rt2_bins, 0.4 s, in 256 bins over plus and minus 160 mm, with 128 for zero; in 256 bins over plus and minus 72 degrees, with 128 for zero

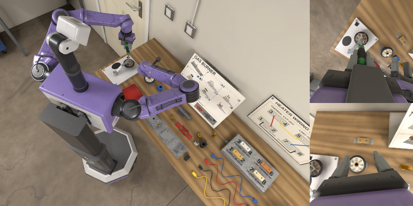R 494 -200 120, 56 -12 -82, -20 -98 0, 70. L 539 26 209, 0 0 -100, 6 -100 0, 25. Base. Camera -275 -451 1250, 44 13 -89, 40 -92 7

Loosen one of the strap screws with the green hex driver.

0 128 128 128 128 128 128 64 129 129 128 128 128 128 231 128 128 128
